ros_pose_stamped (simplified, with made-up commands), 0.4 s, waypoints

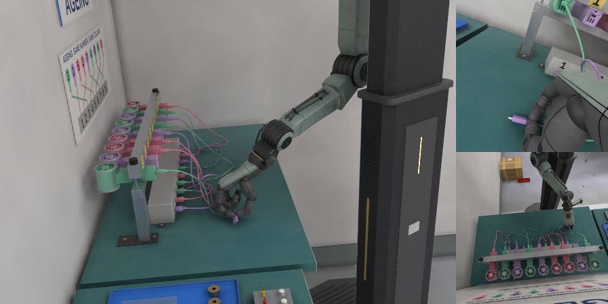R 66 459 11, -20 17 -96, 64 77 0, 0, tips 22 45 128, 25 64 131, 8 53 84, -13 49 75. Base. Camera -986 1089 713, 80 -47 -38, -53 -84 -7
pose: {position: {x: 0.0662, y: 0.4589, z: 0.0107}, orientation: {x: -0.336, y: -0.933, z: -0.045, w: 0.125}}
gripper: {position: 0.0000}
thumb: {thumb_x: 0.0224, thumb_y: 0.0452, thumb_z: 0.1282}
index: {index_x: 0.0250, index_y: 0.0643, index_z: 0.1306}
middle: {middle_x: 0.0078, middle_y: 0.0526, middle_z: 0.0843}
ring: {ring_x: -0.0134, ring_y: 0.0487, ring_z: 0.0748}
base: {forward: 0.0000, left: 0.0000, turn_left: 0.000}

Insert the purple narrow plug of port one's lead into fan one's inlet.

pose: {position: {x: 0.0669, y: 0.4595, z: 0.0192}, orientation: {x: -0.335, y: -0.933, z: -0.045, w: 0.125}}
thumb: {thumb_x: 0.0229, thumb_y: 0.0488, thumb_z: 0.1267}
index: {index_x: 0.0259, index_y: 0.0606, index_z: 0.1285}
middle: {middle_x: 0.0078, middle_y: 0.0527, middle_z: 0.0790}
ring: {ring_x: -0.0134, ring_y: 0.0497, ring_z: 0.0708}
base: {forward: -0.0003, left: 0.0000, turn_left: 0.000}
